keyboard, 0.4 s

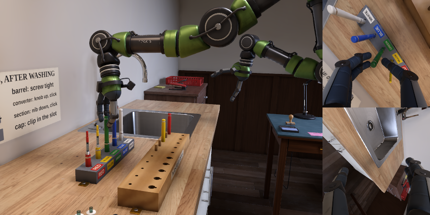R 304 164 1342, -56 70 44, -54 -72 44, 126, tips 0 -75 146, 12 74 147, -12 74 147. L -169 222 871, -15 96 23, 52 27 -81, 23, tips 0 20 146, 12 -19 147, -12 -19 147. Base. Camera 365, 0 20 98, 100 -2 0

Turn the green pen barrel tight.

L> d2 r1 w4 q49
